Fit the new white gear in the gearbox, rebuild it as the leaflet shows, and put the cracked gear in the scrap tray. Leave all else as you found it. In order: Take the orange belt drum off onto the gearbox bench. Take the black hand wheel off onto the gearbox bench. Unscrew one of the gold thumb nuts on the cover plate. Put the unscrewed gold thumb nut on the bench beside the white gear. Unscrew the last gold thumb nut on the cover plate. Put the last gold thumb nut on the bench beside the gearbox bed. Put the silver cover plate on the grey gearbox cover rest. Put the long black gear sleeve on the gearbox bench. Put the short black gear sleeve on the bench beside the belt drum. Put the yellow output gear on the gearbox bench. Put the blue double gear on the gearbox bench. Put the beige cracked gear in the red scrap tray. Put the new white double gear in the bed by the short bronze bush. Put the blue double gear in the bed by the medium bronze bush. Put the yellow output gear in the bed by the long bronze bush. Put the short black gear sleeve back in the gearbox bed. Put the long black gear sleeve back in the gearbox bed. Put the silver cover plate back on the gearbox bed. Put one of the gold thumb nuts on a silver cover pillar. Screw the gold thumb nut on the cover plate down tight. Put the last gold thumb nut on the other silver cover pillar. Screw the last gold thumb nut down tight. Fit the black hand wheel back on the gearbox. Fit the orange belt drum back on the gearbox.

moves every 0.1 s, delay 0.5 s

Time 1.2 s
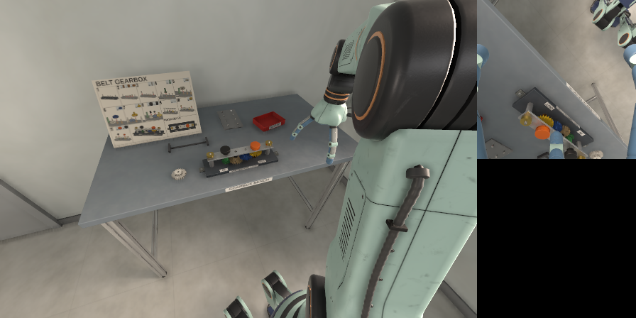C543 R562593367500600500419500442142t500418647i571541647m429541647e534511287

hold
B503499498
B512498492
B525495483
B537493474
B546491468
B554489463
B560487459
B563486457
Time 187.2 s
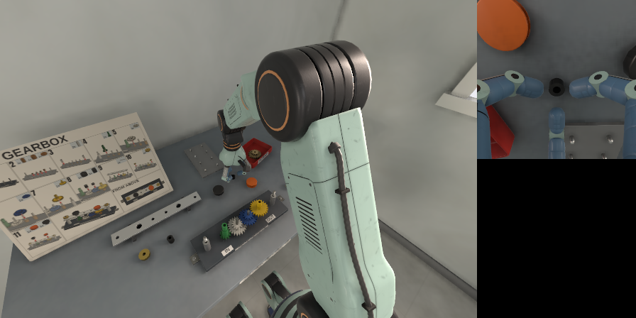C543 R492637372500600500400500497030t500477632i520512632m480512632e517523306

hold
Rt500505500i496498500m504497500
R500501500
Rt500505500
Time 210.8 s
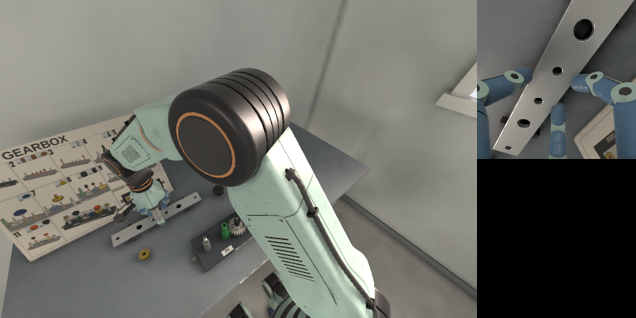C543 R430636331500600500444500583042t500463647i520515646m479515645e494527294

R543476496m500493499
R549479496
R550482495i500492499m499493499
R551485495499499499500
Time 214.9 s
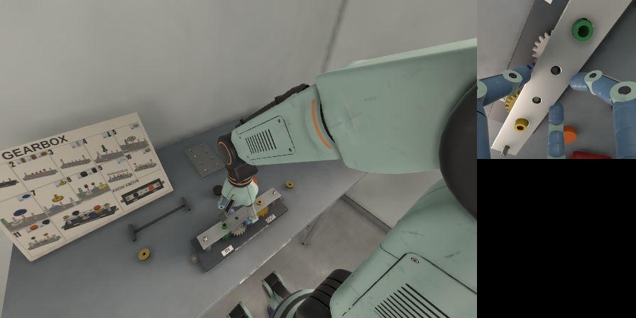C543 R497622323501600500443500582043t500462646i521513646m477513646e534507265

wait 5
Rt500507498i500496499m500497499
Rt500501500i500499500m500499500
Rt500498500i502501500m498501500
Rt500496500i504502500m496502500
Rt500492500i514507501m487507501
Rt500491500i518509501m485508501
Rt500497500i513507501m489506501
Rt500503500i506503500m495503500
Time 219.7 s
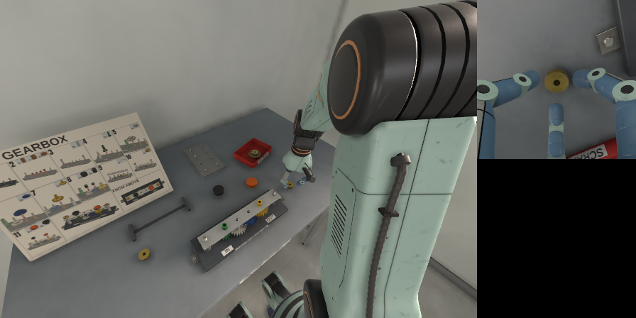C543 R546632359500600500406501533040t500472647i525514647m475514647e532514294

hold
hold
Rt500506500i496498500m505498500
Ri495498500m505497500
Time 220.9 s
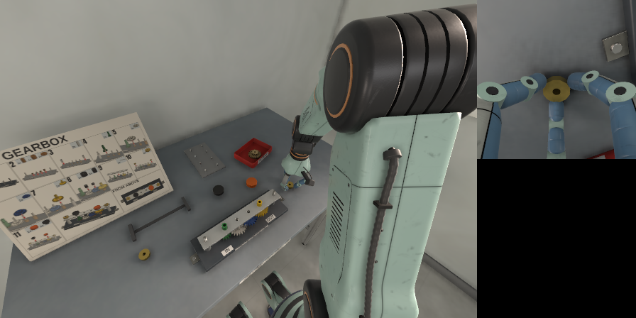C543 R546637359501600500405501530026t500480647i519511647m481511647e532515296

hold
hold
R500497500
R500493499500499500500m513493493
R497483496500494500500t500511495i488493494m513492493
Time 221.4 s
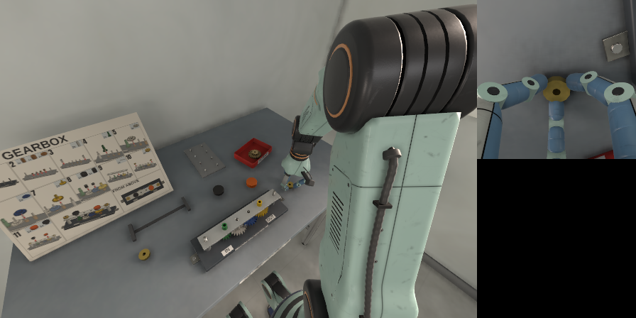C543 R546637359500600500405501530023t500481647i518510646m483510647e532515297

R492474492500489500500i487493494
R487469486500484500500
R483470482500482500500i487492493m514492493
R480473479499481500500t500512495i486492493m515491492
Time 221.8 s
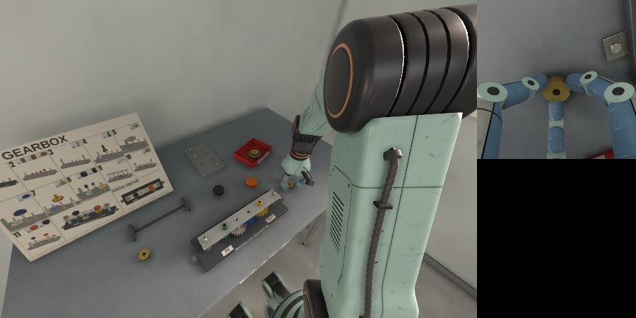C543 R546636359500600500405501530023t500481647i518510646m483510647e532515296

R479477479499482500500t500513494i484491492m516490491
R479480479499481501500
R479483479500481501500
R480488479500482500500
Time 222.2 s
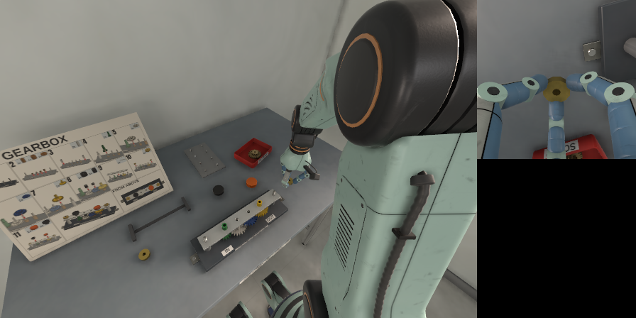C543 R542625355501600500401501512023t500481646i517510646m483510647e531512287

R483493481499483500500
R488499487499485500500
R493505493499489501500
R497505498500494501500
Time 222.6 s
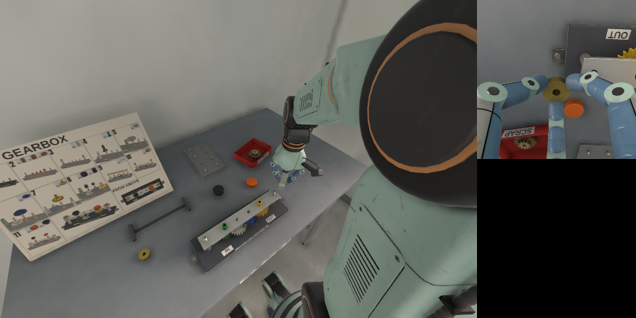C543 R533615346500600500401500484023t500481646i517510646m483510647e529508273

hold
hold
hold
R500500499
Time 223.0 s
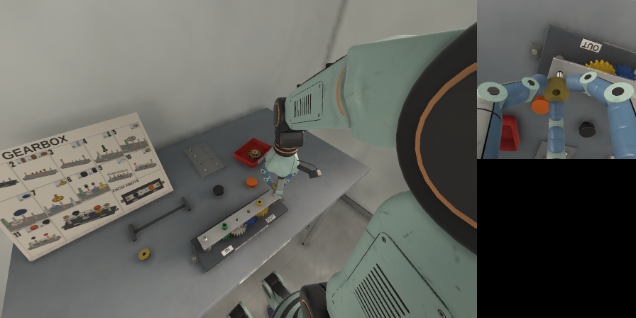C543 R526613339501600500408501461023t500481646i517510646m483510647e530507264

R500501499
R500503500
R500505500
R500505500
R500505500
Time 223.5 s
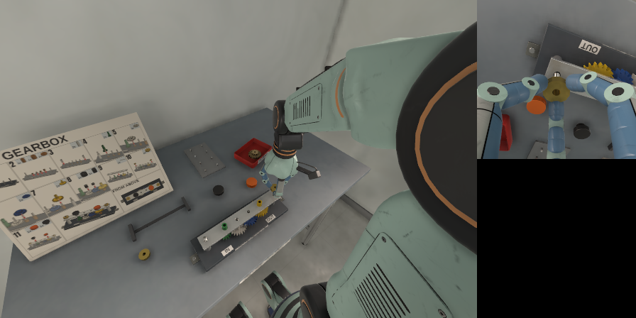C543 R526614339500600500409500458023t500481646i517510646m483510647e530507264

R500505500
R500505500
R500505500
R500505500
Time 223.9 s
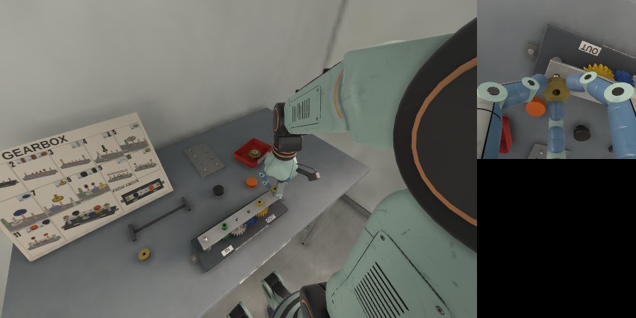C543 R526616339500600500409500458023t500481646i517510646m483510647e530507264

hold
R500501500
hold
hold
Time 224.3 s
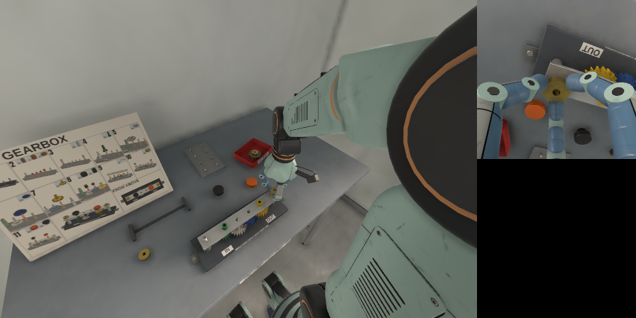C543 R526618339500600500409500458023t500481646i517510646m483510647e530507266

R500500499499523500500
R500500499499546500500i485490492
R500500500500554500500
R500500499500554500500
R500500499500554500500
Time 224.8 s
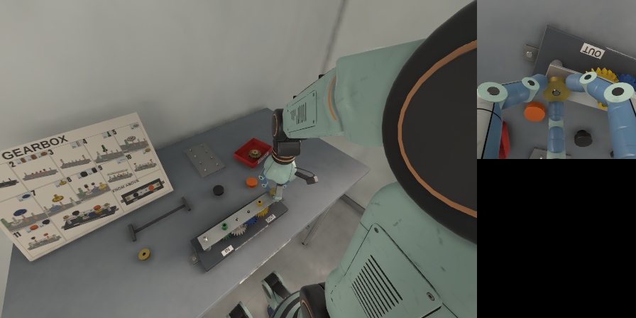C543 R526619339500600500409500458023t500481646i517510646m483510647e530507267

R500500500500555500500
R499500500500554500500
R499500500500554500500
R500500500500554500500
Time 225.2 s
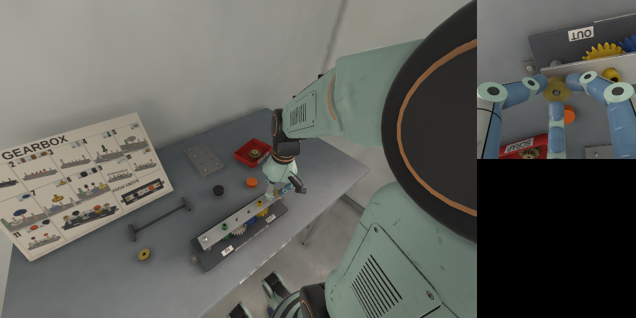C543 R526619339500600500402500520023t500481646i517509646m483510647e530508267

R500500500500555500500
R500500500500554501500
R500500500500554501500
R500500500500555500500
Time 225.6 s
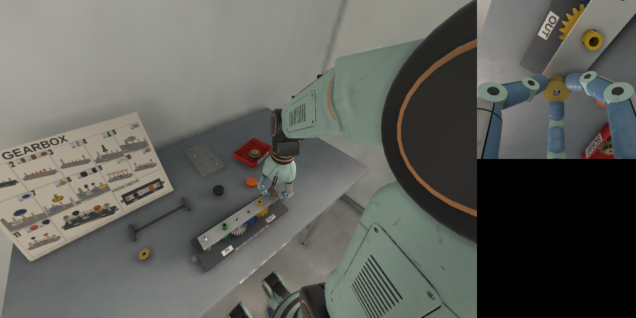C543 R525619339500600500447500585023t500481646i517509646m483510647e530508267

R500500500500555500500i484492492m516489491
R500500500500554500500
R500500500500554500500
R500500500500554500500
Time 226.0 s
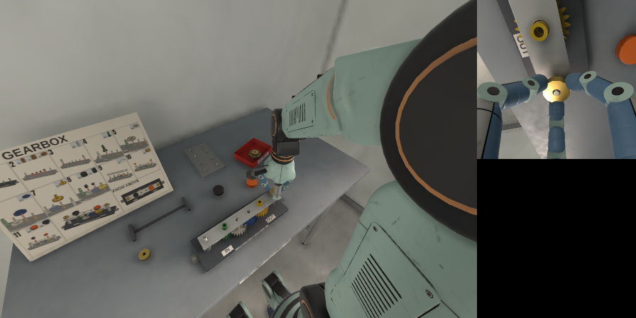C543 R526619339500600500526500597023t500481646i518509646m483510646e530508267

R500500500500555500500
R500500500500554500500
R501500500500554500500
R501500500500555500500
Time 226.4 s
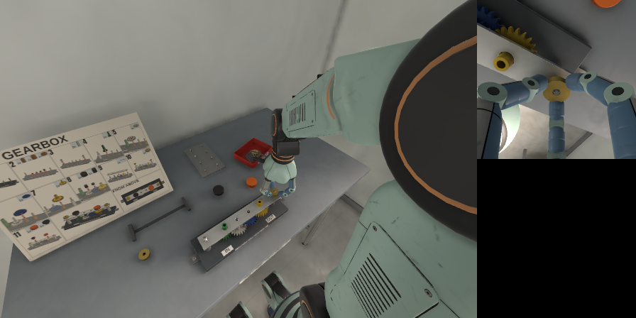C543 R526619339500600499588500548023t500481646i517510646m483510646e530508267

R500500500500554500500t500510496i488494494m512491493
R500500500500554500500t500503499i496498498m504497498
R501500500500551500500t500499500i501500500m499501500
R501500500500532499500t500497500i503501500m498502500
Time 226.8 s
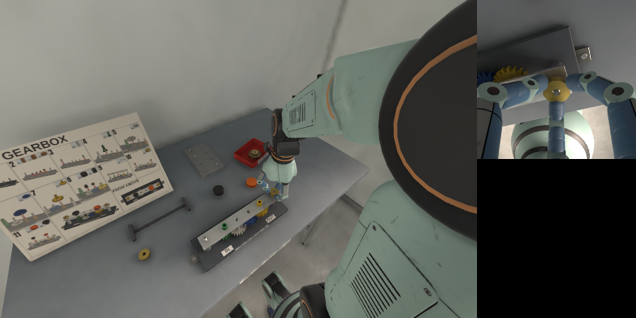C543 R526619339500600499595500468023t500481646i517510646m483510646e530508267

R500500500500511499500t500495500i504503500m496502500
R500500500500502500500t500494500i505503500m495502500
hold
Ri502501500
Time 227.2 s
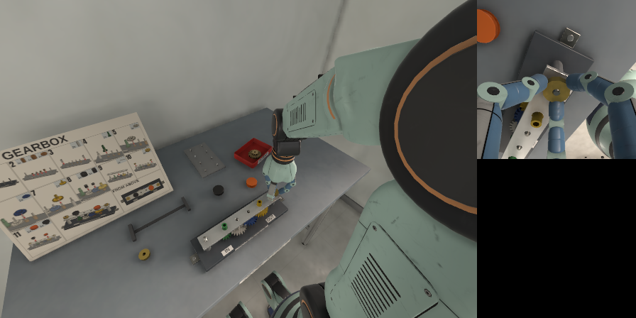C543 R526619339500600500542500409024t500480647i518510646m482510647e530508267

R500500500500496500500
R499500500500477500500
R499500500500456500500
R500500500500446500500
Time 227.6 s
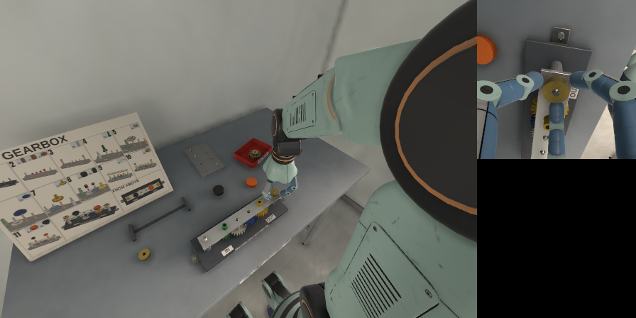C543 R526619339500600500524500403035t500474647i522512646m478513647e530508267

R500500500500444500500
R500500500500444500500
R500500500500444500500
R500500500500445500500
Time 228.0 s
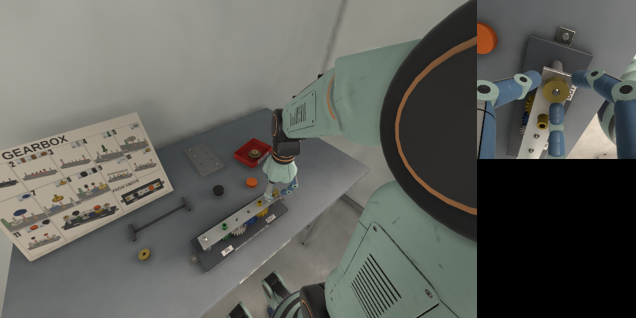C543 R526619339500600500546500411038t500473647i524513646m476514647e530508267

R500500500500445500500
R500500500500445500500
R500500500500444500500
R500500500500444500500
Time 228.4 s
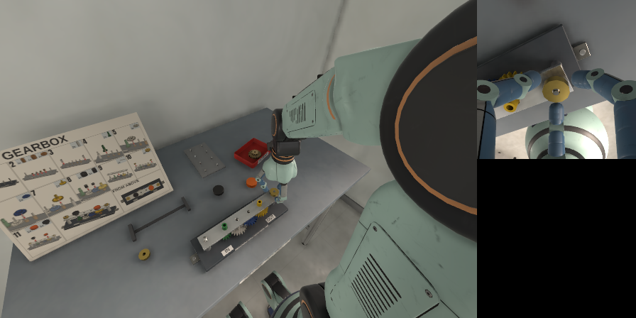C543 R526619339500600500597500475038t500473647i524513646m476514647e530508267

R500500500500445500500
R500500500500445500500
R500500500500443500500
R500500500500443500500
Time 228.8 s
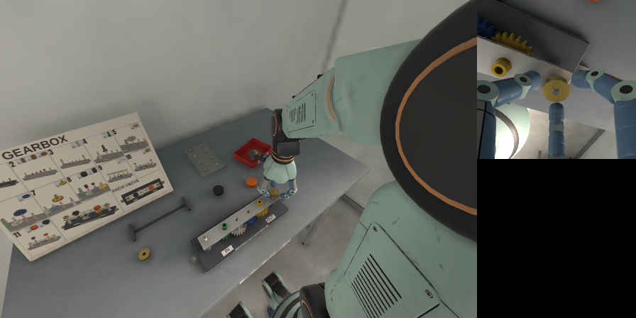C543 R526619339500600500584500555038t500473647i524513646m476514647e530508267

R500500500500445500500
R500500500500445500500
R500500500500445499500
R500500500500445499500
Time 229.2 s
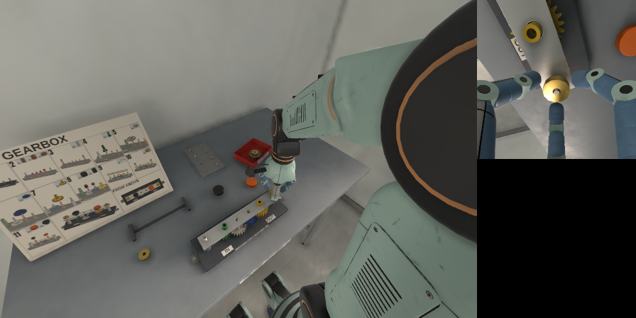C543 R526619339500600500515500599038t500473647i524513646m476514647e530508267

R500500500500444500500
R500501500500444500500
R500501500500444500500
R500500500500444500500
